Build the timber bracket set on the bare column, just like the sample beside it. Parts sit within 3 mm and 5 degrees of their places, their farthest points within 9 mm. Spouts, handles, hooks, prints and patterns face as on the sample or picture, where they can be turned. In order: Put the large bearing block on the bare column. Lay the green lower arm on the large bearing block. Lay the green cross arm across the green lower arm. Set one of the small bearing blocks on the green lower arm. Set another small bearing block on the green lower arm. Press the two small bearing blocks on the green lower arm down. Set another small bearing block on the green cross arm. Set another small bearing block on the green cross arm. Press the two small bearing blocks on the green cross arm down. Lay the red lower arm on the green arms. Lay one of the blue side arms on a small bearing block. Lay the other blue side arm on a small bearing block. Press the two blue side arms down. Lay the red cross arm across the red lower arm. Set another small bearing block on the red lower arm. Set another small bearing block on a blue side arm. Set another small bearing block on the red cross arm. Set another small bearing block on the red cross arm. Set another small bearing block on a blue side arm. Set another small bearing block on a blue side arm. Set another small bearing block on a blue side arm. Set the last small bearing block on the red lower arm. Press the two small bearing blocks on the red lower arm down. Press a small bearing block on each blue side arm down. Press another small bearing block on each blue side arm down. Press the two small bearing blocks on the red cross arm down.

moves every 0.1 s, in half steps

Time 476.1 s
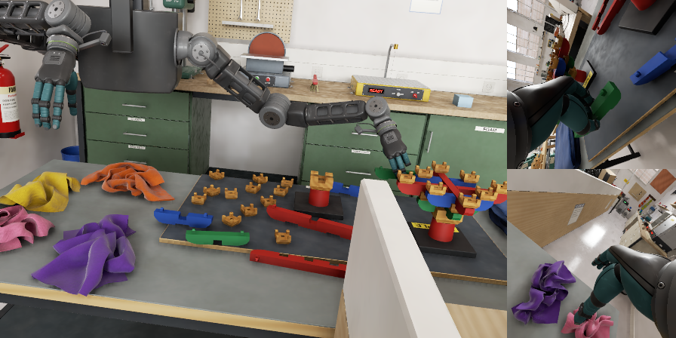C520 R401561482500600500502500400096t515488623i521606624m504606625r487607622e320519551 L622612574550586495512499599016t515471624i524441625m507440625r490459559e524583635

L406448464t501490497r500499497
L403456460t501489497
L402462459m500504498r500499498
L400468458m500505498
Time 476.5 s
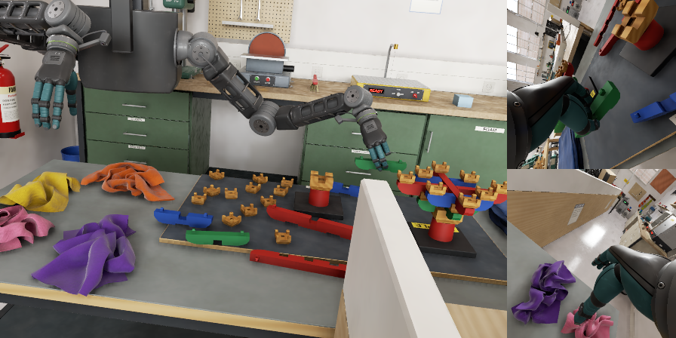C520 R401561482500600500502500400096t515488623i521606624m504606625r487607622e320519551 L602604566550586495512499599016t515471624i524441625m506440625r490458556e517592640

L397470458
L397470458
L400472458
L400474458
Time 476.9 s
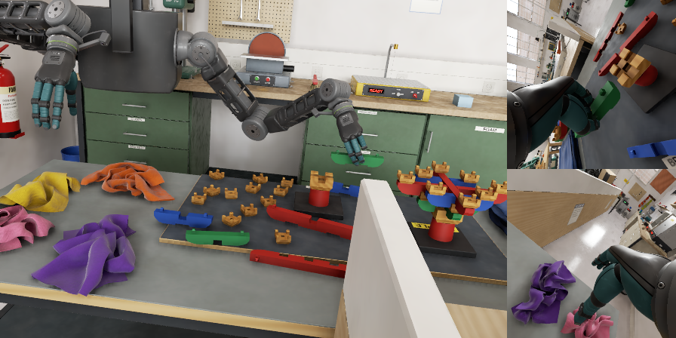C520 R401561482500600500502500400096t515488623i521606624m504606625r487607622e320519551 L582598558551586495512499599016t515471624i524441625m506440625r490458556e511597641

L397480458498500501500
L397494458e468526493
L402510459
L428526470
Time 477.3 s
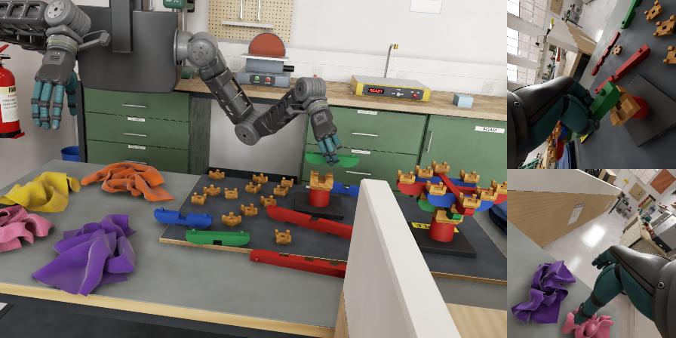C520 R401561482500600500502500400096t515488623i521606624m504606625r487607622e320519551 L562598549550586494512499599016t515471624i524441625m506440625r490458556e505602640

L457536481
L484532494t501491498m500504498r500499500
L494520499t501493499i499505499m500503499
L500508500
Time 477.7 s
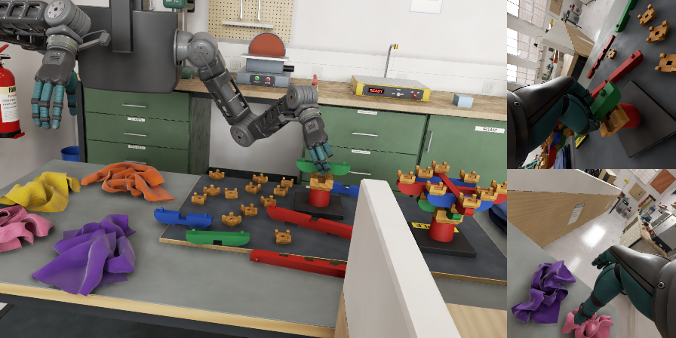C520 R401561482500600500502500400096t515488623i521606624m504606625r487607622e320519551 L558604548550586494512500599016t515472624i524441626m507440625r490457556e501604642

hold
hold
hold
L500504497498498501500
L500510497497498502500
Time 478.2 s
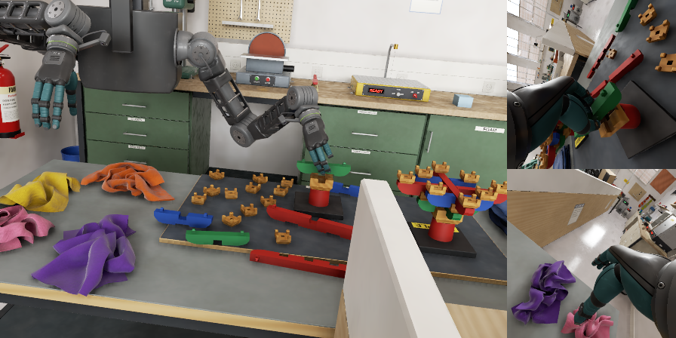C520 R401561482500600500502500400096t515488623i521606624m504606625r487607622e320519551 L558604548550586494511500599016t515472624i524441626m507440625r490457556e501604642

L500514497
L500512500
L500508500
L500506500
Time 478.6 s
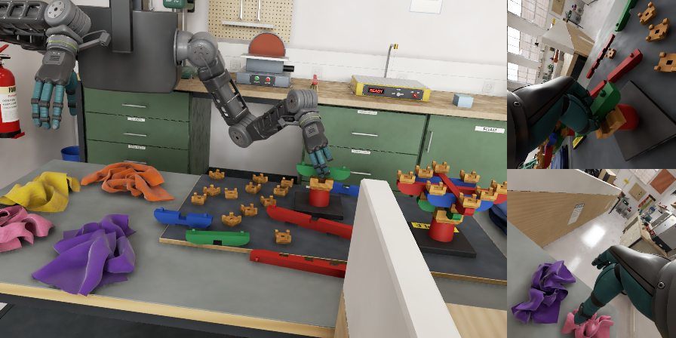C520 R401561482500600500502500400096t515488623i521606624m504606625r487607622e320519551 L558606547549587493511501599016t515472624i524441626m507440625r490457556e500605642

hold
hold
hold
Lt501494499i499503499m500502499
Lt500498500i500501500m500501500
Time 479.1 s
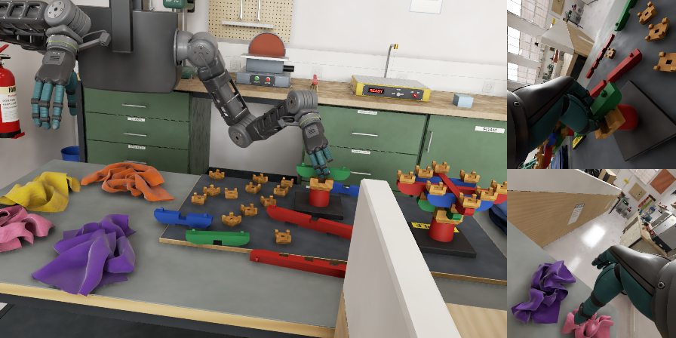C520 R401561482500600500502500400096t515488623i521606624m504606625r487607622e320519551 L558607547549587493511501599016t515472625i524441626m507440625r490457556e500605642

Lt500501500i500499500m500499500
L502498499t500503500i500497500m500497500
L502490499t500505500i500495500m500494500
L500480500t500516499i500481499m500483500r500502504
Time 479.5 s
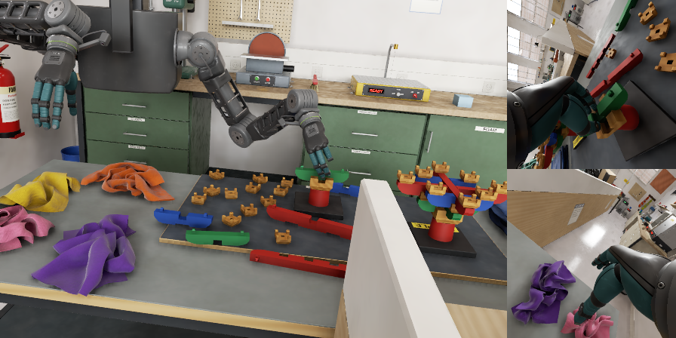C520 R401561482500600500502500400096t515488623i521606624m504606625r487607622e320519551 L558605547549587493511501599025t514476625i524437626m507435625r490457556e500605642

L500478500495492503500t500521499i500476499m500476500r500501505
L500482500491482509500t501515500i500479500r500501505
L500488500488474514500r500501505
L500490500486470515500r500501504
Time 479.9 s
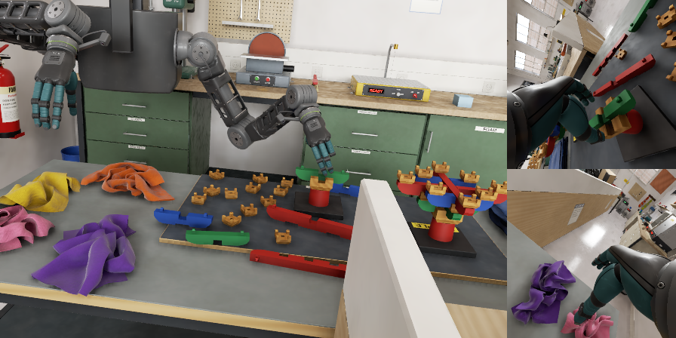C520 R401561482500600500502500400096t515488623i521606624m504606625r487607622e320519551 L558602547545589494498508600066t515494625i524413626m507413625r490459563e499606639

L503492500486468515500r500501504
L503492500488466514500
L503490500489466515500
L502492499489466515500
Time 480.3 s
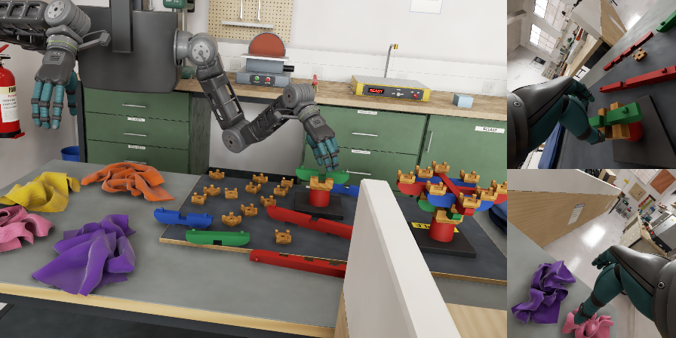C520 R401561482500600500502500400096t515488623i521606624m504606625r487607622e320519551 L558600547537593495474515595066t515494625i524413626m507413625r490459566e495609635

L502492499489466515500
L502492499490466514500
L502490499492466513500
L502490499493466515500
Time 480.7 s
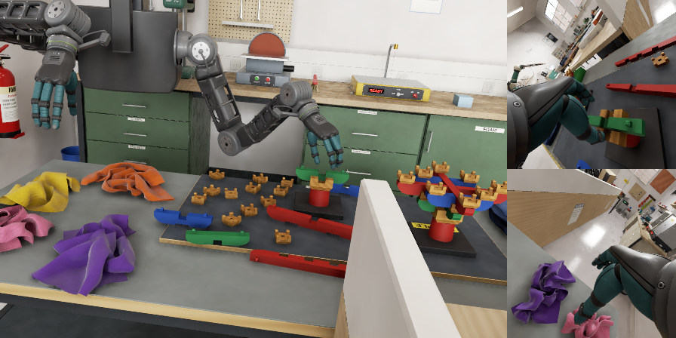C520 R401561482500600500502500400096t515488623i521606624m504606625r487607622e320519551 L558599547528596497450518585066t515494625i524413626m507413625r490459566e491610628

L500492500493466515500
L503492500493464515500
L502492499495464513500
L502492499495464513500
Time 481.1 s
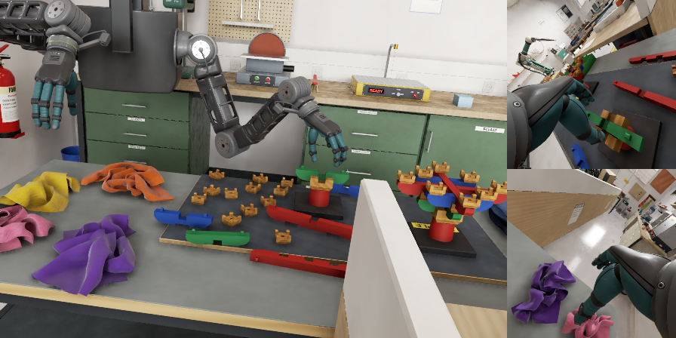C520 R401561482500600500502500400096t515488623i521606624m504606625r487607622e320519551 L558598547520598498432516571066t515494625i524413626m507413625r490459566e489610621

L500492500495466513500
L500492500496466512500
L502492499498464514500
L502492499498464514500
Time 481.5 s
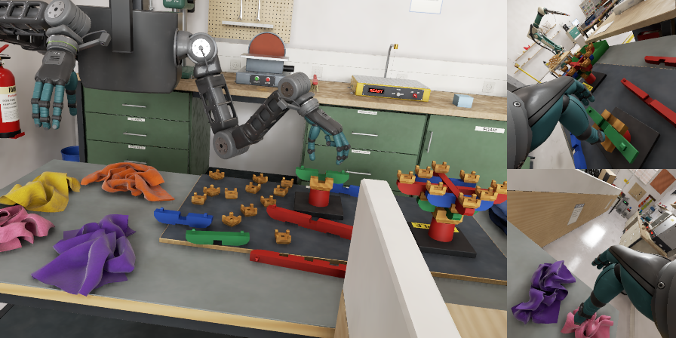C520 R401561482500600500502500400096t515488623i521606624m504606625r487607622e320519551 L558596547512599499415511552066t515494625i524413626m507413625r490459566e488609613

L499494498499464513500
L497496500501466512500
L497500500501472512500
L500504500501478509500
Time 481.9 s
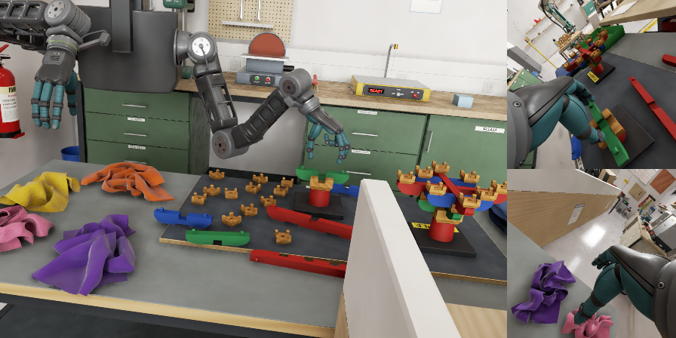C520 R401561482500600500502500400096t515488623i521606624m504606625r487607622e320519551 L557595547502600500404502529066t515494625i524413626m507413625r490459566e488607606

L500518500
L498530501501494502500
L497534502
L497530502
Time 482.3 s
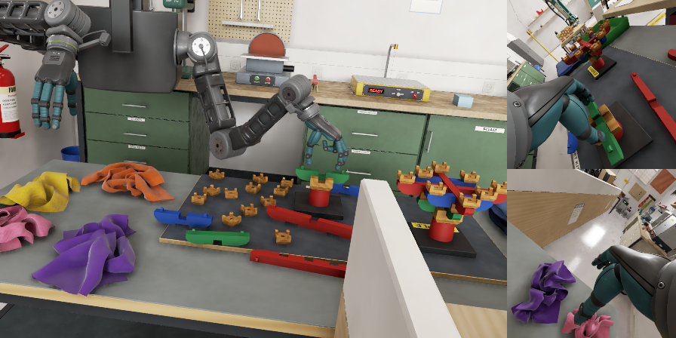C520 R401561482500600500502500400096t515488623i521606624m504606625r487607622e320519551 L557601548501600501403501525066t515494625i524413626m507413625r490459566e486608607

L498524501500498500500
L500520500502496499500
L497518500
L497518500i499499500
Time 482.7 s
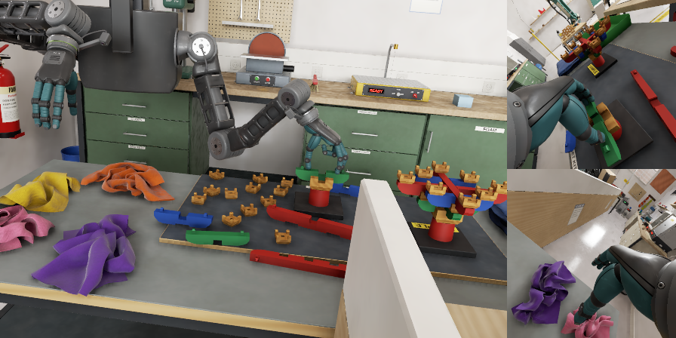C520 R402561482500600500502500400096t515488623i521606624m504606625r487607622e320519551 L557603547502600501403501523067t515495625i524413626m507414625r490459566e484609608

L496520501500498500500t500494500i499501500m500502500r500500499
Lt501489500i499503500m500504500r500500497
Lt501486500i500504500m500504500
Li500504500r500500497
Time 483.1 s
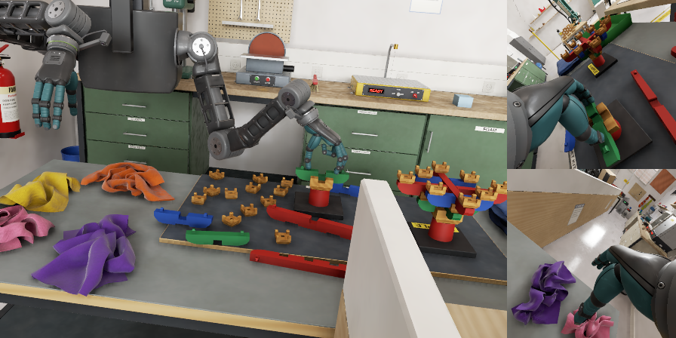C520 R402561482500600500502500400096t515488623i521606624m504606625r487607622e320519551 L557603547501600501402501522065t514495624i523415626m507415624r490459564e484609607

Lt502489500m500502500r500500497
L498512501t502493500i500500499m500500501
L502496499t502495501i500498500m500498501r500500497
L497480492499504498500t501496500i500497500r500499499
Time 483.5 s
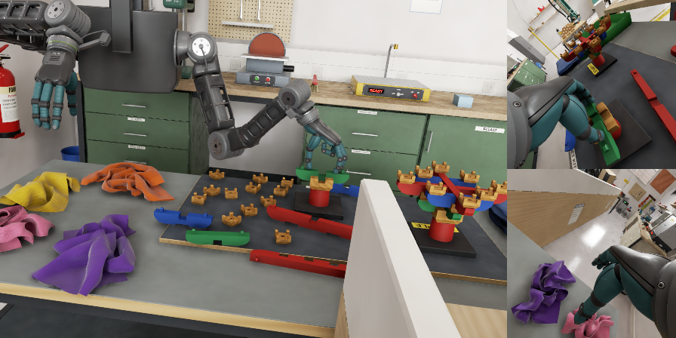C520 R401561482500600500502500400096t515488623i521606624m504606625r487607622e320520551 L557603547501600502403500522060t515490625i523416626m507416625r490459560e484608607

L486466483498514497500t501499500m500498500
L464468467499524498500t500504500i500497500m500497500r500501506
L440486449500534500500t500504500m500498500r500501506
L423506437500538500500r500501505
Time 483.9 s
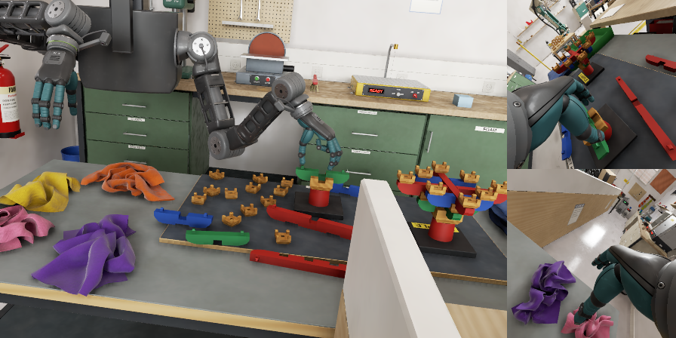C520 R401561482500600500502500400096t515488623i521606624m504606625r487607622e320519551 L549598539501600501408501540065t515493625i523413626m507413625r490460565e484608605

L418518433500540500500
L421524433500542500500
L424526434500542500500e490506507
L424528434500542500500e508502514
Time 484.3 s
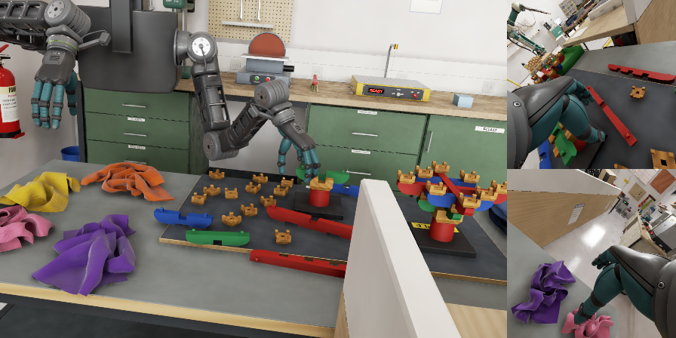C520 R401561482500600500502500400096t515488623i521606624m504606625r487607622e320519551 L533603526502600501423501564066t515494625i523412626m507413625r490460566e480609605

L422530435500540500500e510500510
L422528435500540500500
L422530435501540502500
L422528435500542503500
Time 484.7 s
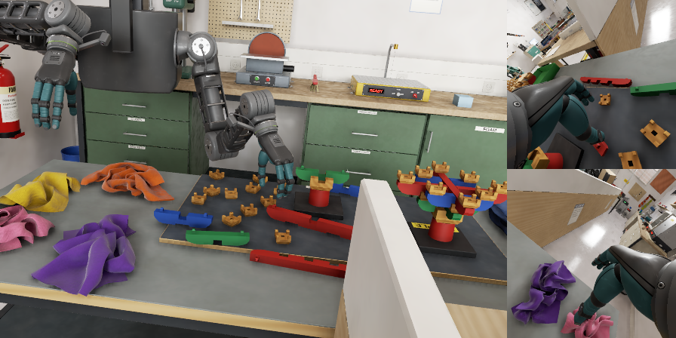C520 R401561482500600500502500400096t515488623i521606624m504606625r487607622e320519551 L517609513502600502444500583066t515494624i523412626m507413625r490460566e480609605

L424528434498542501500
L422528435498542501500
L422530435500540500500
L421530433500540500500e505488477
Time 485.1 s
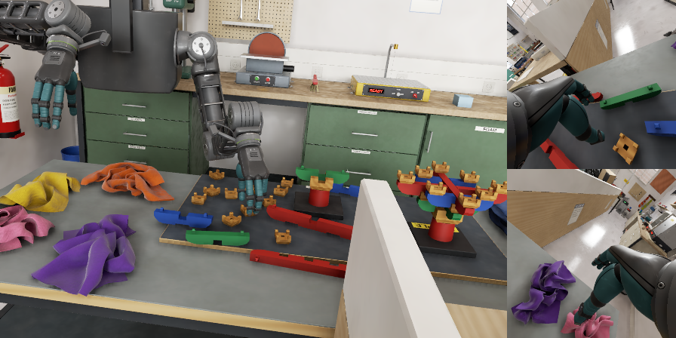C520 R401561482500600500502500400096t515488623i521606624m504606625r487607622e320519551 L502615499501600501470499595066t515494624i523412626m507413625r490460566e478608601

L424532434500540500500e518484477
L432530442498536501500e514484475
L446526455498530501500
L464520469498520501500
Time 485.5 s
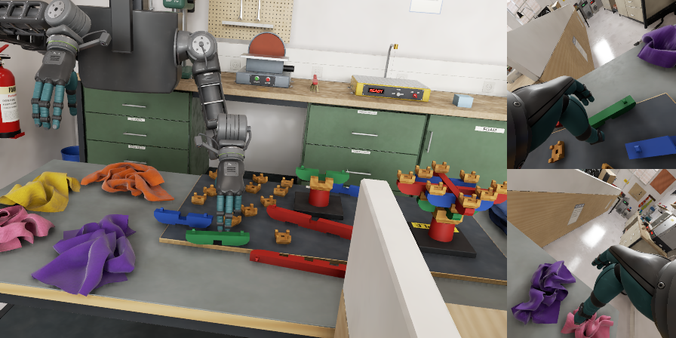C520 R401561482500600500502500400096t515488623i521606624m504606625r487607622e320519551 L489621488501600501493499600066t515494624i523412626m507413625r490460566e480605596

L480514482
L493508493
L499504498500500500500
hold
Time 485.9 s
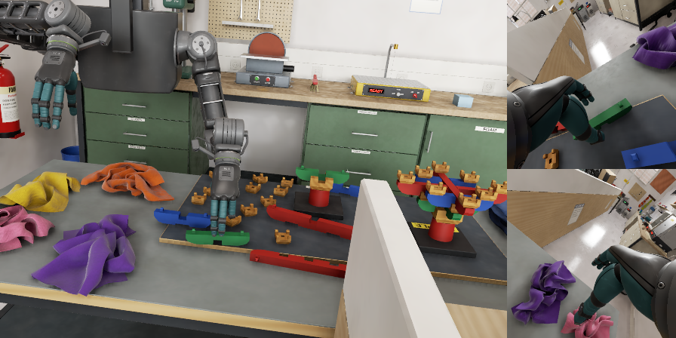C520 R401561482500600500502500400096t515488623i521606624m504606625r487607622e320519551 L488623487501600501495499600066t515494624i523412626m507413625r490460566e479604595

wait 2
L500500500
L500502500t500494500i500504500m500506500
L500514500t500488500i500511500m500512500
L501528502501500502500m500512500
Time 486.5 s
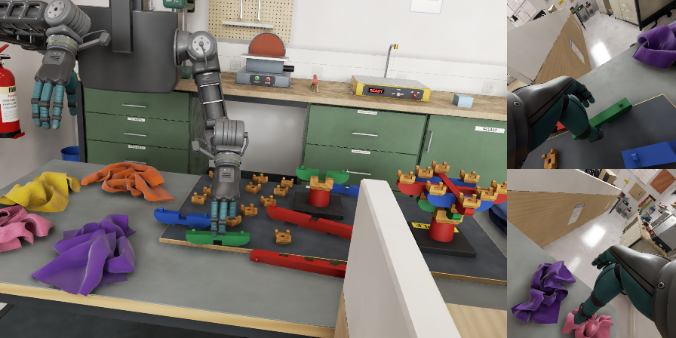C520 R401561482500600500502500400096t515488623i521606624m504606625r487607622e320519551 L488624487501600501495499600051t515486625i523419626m507421625r490460566e479605595

L500532503t500489500i500511500m500512500
L501526502t500490500i500513500m500512500
L500518500t500490500i500513500m500512500
L500514500t500490500i500514500m500512500
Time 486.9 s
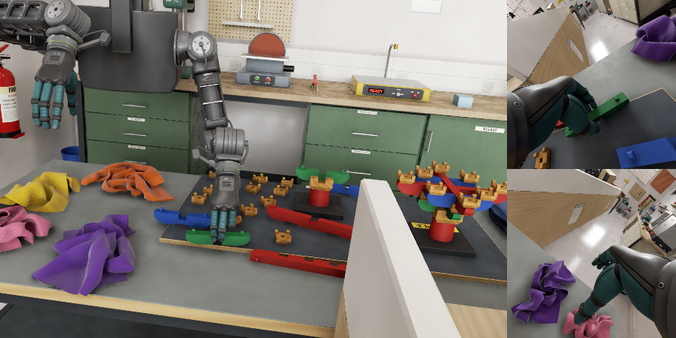C520 R401561482500600500502500400096t515488623i521606624m504606625r487607622e320519551 L488629487501600501495499600024t515474625i523434626m507436625r490460566e479605596

L500508500t500489500i500507500m500505500
L500506500t500496500i500505500m500504500
Lt500498499i500503499m500502499
L500500500t501494497i499505498m499504498r500500498
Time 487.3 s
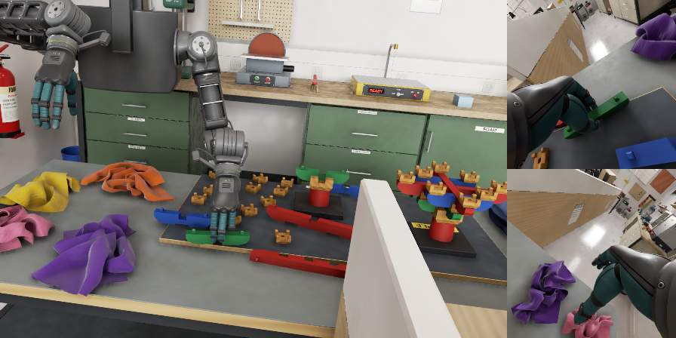C520 R401561482500600500502500400096t515488623i521606624m504606625r487607622e320519551 L488630487501600501495499600017t515471625i524439626m507439626r490460566e479606597

L498492501t501489496i499506497m499506497r500500497
L501478502500498500500i499505498
L506452505500488500500t501488497i499506498r500500497
L516432513500478500500r500500497
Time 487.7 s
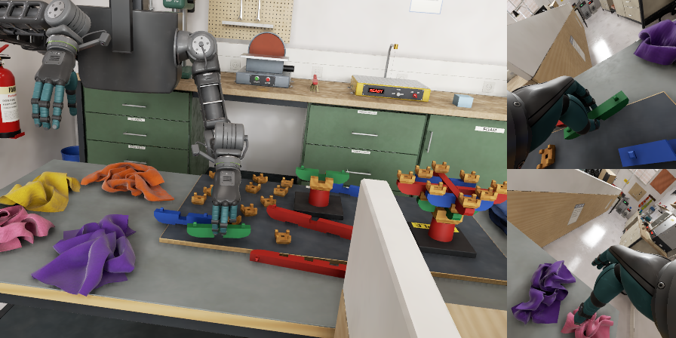C520 R401561482500600500502500400096t515488623i521606624m504606625r487607622e320519551 L488624488501600501490499599016t515471624i523440625m506440625r490460562e479605596

L531422527500468500500
L548426540500464500500r500500497
L561436552500462500500
L569446559500460500500r500499497
